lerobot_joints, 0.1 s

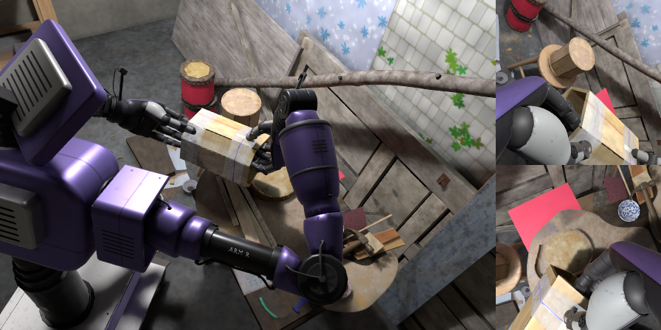R joints 95 101 -50 124 114 -96 132, 545 -568 869, 26 74 -62, -7 -63 -77, 16, tips 28 62 216, 37 108 220, 7 100 216, -21 108 213, -48 120 190. L joints 89 2 -71 124 38 -79 167, 531 -338 864, -8 -98 -20, -76 -6 65, 4, tips 29 -70 215, 36 -103 220, 7 -98 219, -21 -105 212, -48 -117 191. Torso joints 133. Camera -388 -710 1925, 61 10 -78, 26 -96 8
{"right_j1.pos": 94.7, "right_j2.pos": 100.5, "right_j3.pos": -49.9, "right_j4.pos": 123.6, "right_j5.pos": 113.8, "right_j6.pos": -96.0, "right_j7.pos": 132.1, "right_grip.pos": 10, "right_thumb_x.pos": 27.7, "right_thumb_y.pos": 61.8, "right_thumb_z.pos": 216.0, "right_index_x.pos": 36.5, "right_index_y.pos": 108.1, "right_index_z.pos": 219.5, "right_middle_x.pos": 7.2, "right_middle_y.pos": 100.0, "right_middle_z.pos": 216.2, "right_ring_x.pos": -21.3, "right_ring_y.pos": 107.8, "right_ring_z.pos": 212.8, "right_little_x.pos": -47.9, "right_little_y.pos": 120.1, "right_little_z.pos": 190.5, "left_j1.pos": 88.7, "left_j2.pos": 1.8, "left_j3.pos": -70.9, "left_j4.pos": 124.5, "left_j5.pos": 38.2, "left_j6.pos": -79.1, "left_j7.pos": 167.2, "left_grip.pos": 3, "left_thumb_x.pos": 29.0, "left_thumb_y.pos": -70.2, "left_thumb_z.pos": 215.1, "left_index_x.pos": 36.5, "left_index_y.pos": -103.5, "left_index_z.pos": 219.8, "left_middle_x.pos": 7.1, "left_middle_y.pos": -98.3, "left_middle_z.pos": 218.6, "left_ring_x.pos": -21.4, "left_ring_y.pos": -105.0, "left_ring_z.pos": 211.8, "left_little_x.pos": -48.2, "left_little_y.pos": -116.6, "left_little_z.pos": 191.1, "t1.pos": 132.7}

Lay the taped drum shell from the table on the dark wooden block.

{"right_j1.pos": 94.2, "right_j2.pos": 93.7, "right_j3.pos": -48.7, "right_j4.pos": 125.1, "right_j5.pos": 110.5, "right_j6.pos": -95.7, "right_j7.pos": 138.1, "right_grip.pos": 1, "right_thumb_x.pos": 28.7, "right_thumb_y.pos": 83.4, "right_thumb_z.pos": 209.0, "right_index_x.pos": 35.9, "right_index_y.pos": 92.2, "right_index_z.pos": 214.7, "right_middle_x.pos": 7.2, "right_middle_y.pos": 99.5, "right_middle_z.pos": 216.0, "right_ring_x.pos": -21.0, "right_ring_y.pos": 103.0, "right_ring_z.pos": 211.0, "right_little_x.pos": -48.0, "right_little_y.pos": 119.4, "right_little_z.pos": 190.5, "left_j1.pos": 87.1, "left_j2.pos": 7.9, "left_j3.pos": -69.7, "left_j4.pos": 127.3, "left_j5.pos": 38.0, "left_j6.pos": -76.6, "left_j7.pos": 165.2, "left_grip.pos": 0, "left_thumb_x.pos": 27.2, "left_thumb_y.pos": -86.4, "left_thumb_z.pos": 209.4, "left_index_x.pos": 35.8, "left_index_y.pos": -82.7, "left_index_z.pos": 212.5, "left_middle_x.pos": 7.3, "left_middle_y.pos": -93.9, "left_middle_z.pos": 216.5, "left_ring_x.pos": -21.4, "left_ring_y.pos": -104.8, "left_ring_z.pos": 211.8, "left_little_x.pos": -48.2, "left_little_y.pos": -114.6, "left_little_z.pos": 191.1, "t1.pos": 133.4}
